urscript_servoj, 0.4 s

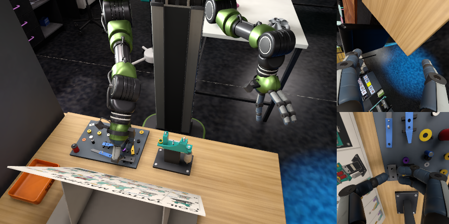R joints -22 10 72 -24 -44 -144, 571 -61 894, 6 -1 -100, -100 4 -6, 18, tips 0 -18 129, 12 17 130, -12 17 130. L joints 29 -16 118 0 -97 0, 413 403 1009, 61 33 -72, -63 -34 -70, 126, tips 0 75 145, 12 -74 147, -12 -74 147. Torso joints 816. Base. Camera 952 165 1533, -68 -13 -72, -20 98 1
servoj([-0.3839, 0.1768, 1.2634, -0.4258, -0.7763, -2.5113]) # right
rq_move(218) # right
set_thumb([0.000, -0.018, 0.129]) # right
set_index([0.012, 0.017, 0.130]) # right
set_middle([-0.012, 0.017, 0.130]) # right
servoj([0.5024, -0.2854, 2.0577, -0.0017, -1.7004, -0.0038]) # left
rq_move(0) # left
set_thumb([0.000, 0.075, 0.145]) # left
set_index([0.012, -0.074, 0.147]) # left
set_middle([-0.012, -0.074, 0.147]) # left
set_torso([0.816])
set_base([0.000, 0.000, 0.0000])

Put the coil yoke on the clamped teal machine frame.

servoj([-0.3788, 0.1718, 1.2531, -0.4039, -0.7378, -2.5458]) # right
